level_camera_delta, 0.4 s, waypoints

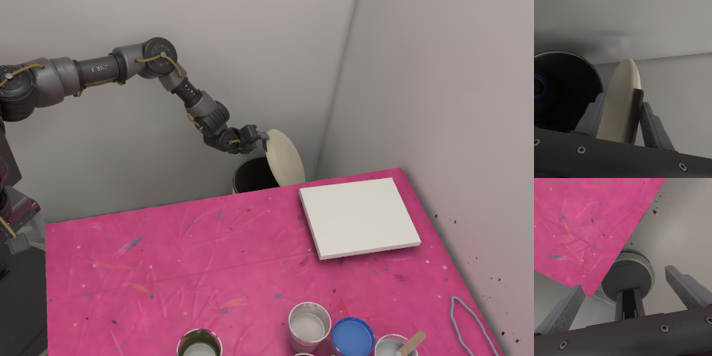R -356 810 473, 0 100 0, -50 0 -87, 110. L 85 1309 1242, 62 58 53, 67 -74 2, 45. Camera 1858, 6 77 64, 100 -8 0

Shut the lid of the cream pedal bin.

R501501501 L450580500502495503541
